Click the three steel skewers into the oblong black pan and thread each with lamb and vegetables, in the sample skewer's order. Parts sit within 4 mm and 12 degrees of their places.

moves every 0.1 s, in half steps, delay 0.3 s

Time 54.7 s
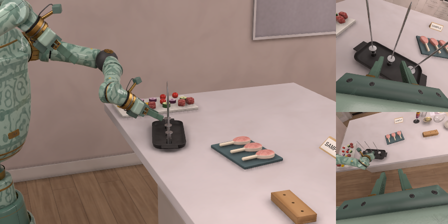C518 R432587641565571527538500408034e341581593 L493659724579553531537500407046e440618777

L488396497500500500500
L489398496
L489410496e500426496
L490430498e497424497
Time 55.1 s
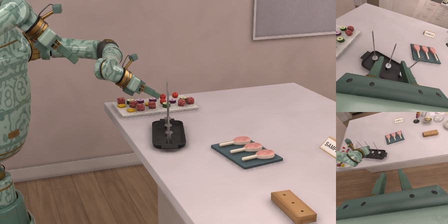C518 R432587641565571527538500408034e341581593 L490637723579553531537500407046e441607778

L494456501e496448500
hold
L500498500
hold
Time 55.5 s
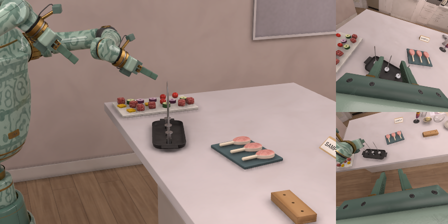C518 R432587641565571527538500408034e341581593 L488620722579553531537500407046e441593777

L500500500500500500497
L501502513500502500500
L505508533499504503500
L511516561500506504500
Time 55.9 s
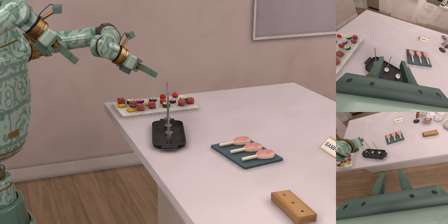C518 R432587641565571527538500408034e341581593 L488619722579553531537500407044e441591777

L517524584500508504500
L518528597498510505500
L517528599498510505500
L516528598499510507500
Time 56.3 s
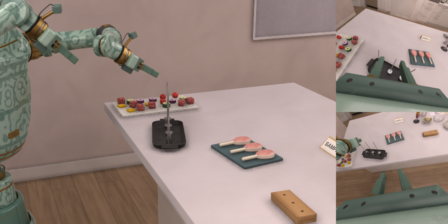C518 R432587641565571527538500408034e341581593 L490621731578555529534500406043e440593784

L519530599499510507500
L519528599499512507500
L519528599499512507500
L517528599499510507500
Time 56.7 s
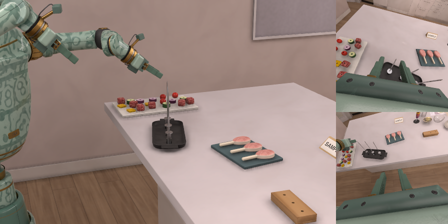C518 R432587641565571527538500408034e341581593 L494628751578559522527500404043e434600806

L517528599498510505500
L518528597498512505500
L518530597499512507500
L516528598499510507500
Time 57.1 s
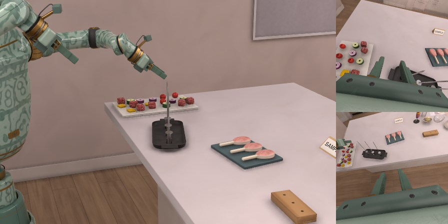C518 R432587641565571527538500408034e341581593 L498634772576563515519501402043e422602825

L516528598499510507500
L516528596498512505500
L518528597498512505500
L516530596500510504500
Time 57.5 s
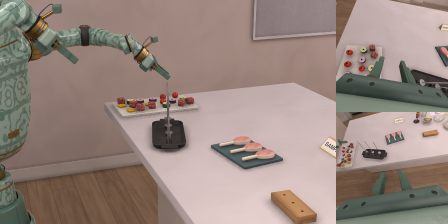C518 R432587641565571527538500408034e341581593 L502640793574567508511500401043e409602836

L517534593500508504500
L514532583
L510526563501502502500
L505516537
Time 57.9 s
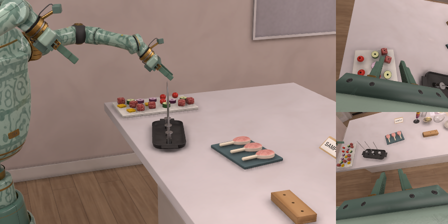C518 R432587641565571527538500408034e341581593 L506647814572570502503500400043e401601841

L502506514
hold
hold
hold
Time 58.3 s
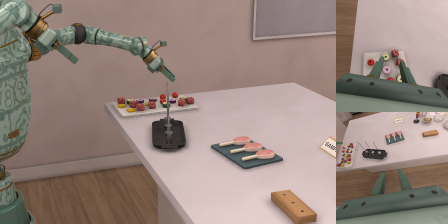C518 R432587641565571527538500408034e341581593 L508652825571571501502500400043e400601842

hold
hold
L499500498
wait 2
L498502501
L498514501
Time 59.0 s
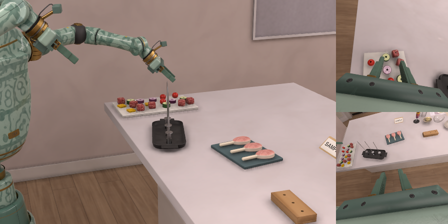C518 R432587641565571527538500408034e341581593 L508652825571571501502500400043e400601842

L499528503
L499546503
L499560503
L499554503
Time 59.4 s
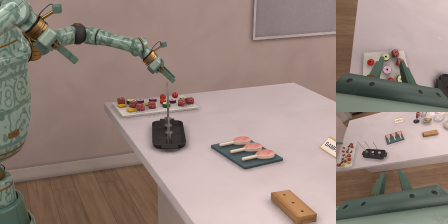C518 R432587641565571527538500408034e341581593 L508653825571571501502500400043e400601842

L499538503
L498518501
L498506501
hold
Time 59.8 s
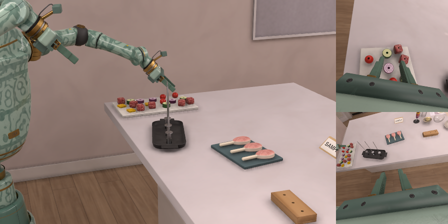C518 R432587641565571527538500408034e341581593 L508664826571571501502500400043e402603840

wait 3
L498502501
L498508501
L498510501
L498510501
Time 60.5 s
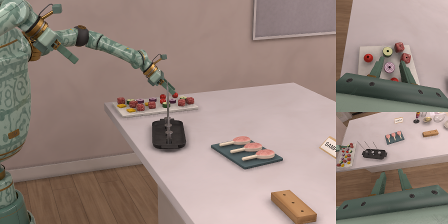C518 R432587641565571527538500408034e341581593 L508667826571571501502500400043e403603840

L498510501
L498510501
L500510500
L500510500
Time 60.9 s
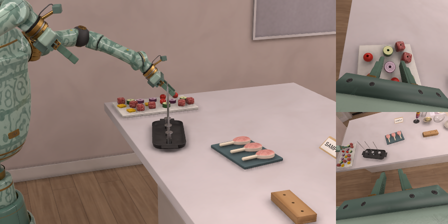C518 R432587641565571527538500408034e341581593 L508669826571571501502500400043e403603840

L500510500
L500510500
L500510500
L497510499
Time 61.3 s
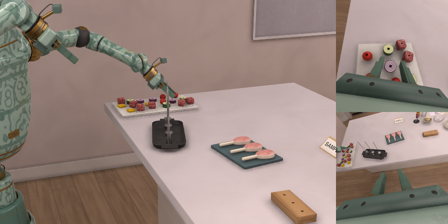C518 R432587641565571527538500408034e341581593 L508671826571571501502500400043e404604839

L497510499
L498510501
L500510500
L500510500
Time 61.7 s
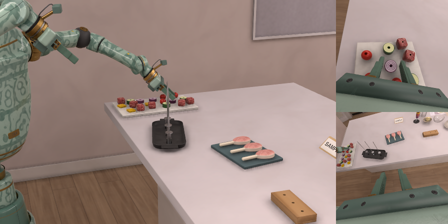C518 R432587641565571527538500408034e341581593 L508674826571571501502500400043e405605839

L500510500
L498508501
L498508501
L500510500
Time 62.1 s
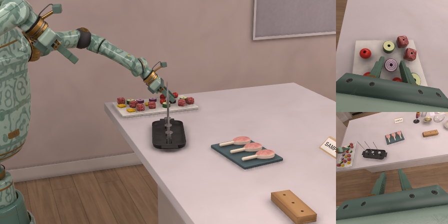C518 R432587641565571527538500408034e341581593 L508676826570571501502500400043e405605839

L500510500
L500500500
hold
hold
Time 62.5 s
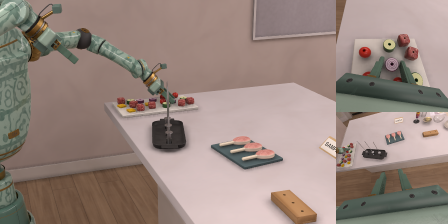C518 R432587641566571527538500408034e341581593 L508677826571571501502500400043e406606838

hold
hold
hold
L498500501500500500497
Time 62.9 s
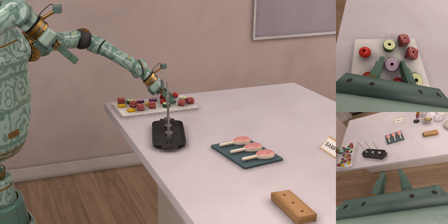C518 R432587641565571527538500408034e341581593 L508677826571571501502500400043e406606838

hold
L498500501500500500497
hold
L500500500500500500497
hold
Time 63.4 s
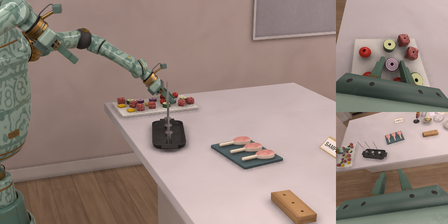C518 R432587641565571527538500408034e341581593 L508677826571571501502500400040e406606838

hold
L500500500500500500497
hold
L500500500500500500496
L500494500500500500509
L499474498
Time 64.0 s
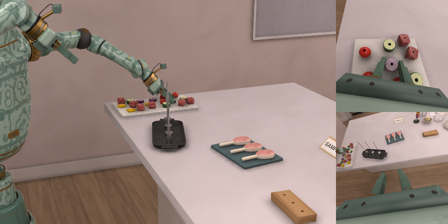C518 R432587641565571527538500408034e341581593 L507677826571571501502500400034e406606838

L498446495
L494422481
L492408462
L490418437
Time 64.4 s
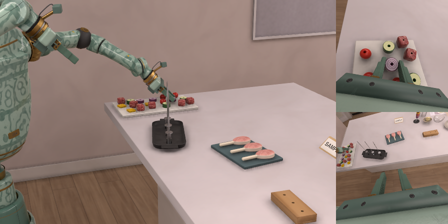C518 R432587641565571527538500408034e341581593 L508674826571571501502500400034e405605839

L487434416
L487442405
L486444403
L485444402
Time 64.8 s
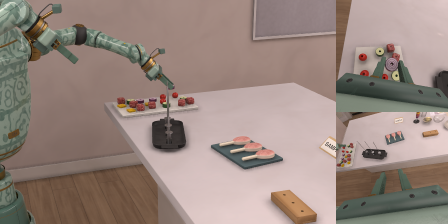C518 R432587641565571527538500408034e341581593 L506657816571571501502500400034e402602841

L485446402
L485446402
L485446402
L485446402e551498458
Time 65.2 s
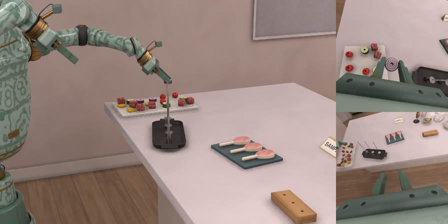C518 R432587641565571527538500408034e341581593 L503645795571571501502500400034e405602839

L485446402
L485448402
L485456400
L485464395
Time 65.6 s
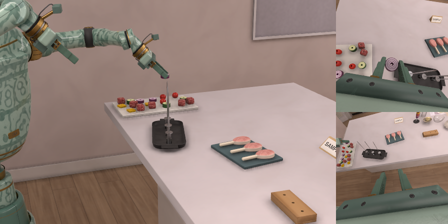C518 R432587641565571527538500408034e341581593 L500634774571570501502500400034e415603831

L484472393
L482480390
L482488390
L482496390
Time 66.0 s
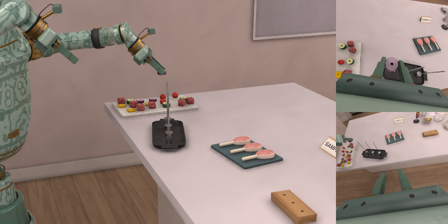C518 R432587641565571527538500408034e341581593 L497625753571571501502500400034e427602818

L482502390e532486409
L483504392
L483508396
L487510414
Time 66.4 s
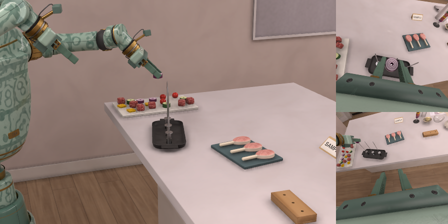C518 R432587641565571527538500408034e341581593 L493624729571571502502500400034e437600799

L489508439
L493504470
hold
hold
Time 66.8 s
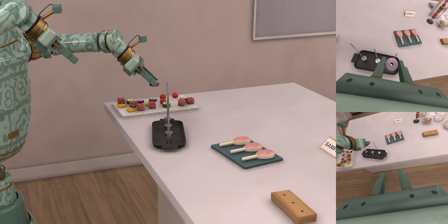C518 R432587641565571527538500408034e341581593 L491625709571571502502500400034e441598780

hold
hold
L503500501
L524500500
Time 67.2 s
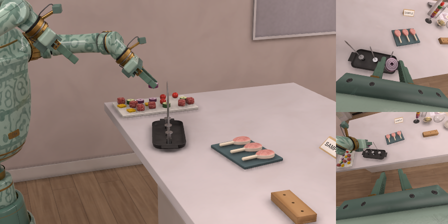C518 R432587641565571527538500408034e341581593 L490626707571571501502500400034e442598777

L546500500
L555502500
L551506502
L534508503
L518512501
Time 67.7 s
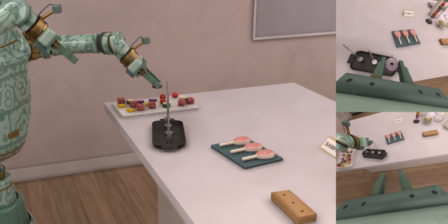C518 R432587641565571527538500408034e341582593 L495626707571571502502500400034e442599775

L506516499
L503524501
L500540500
L500560500
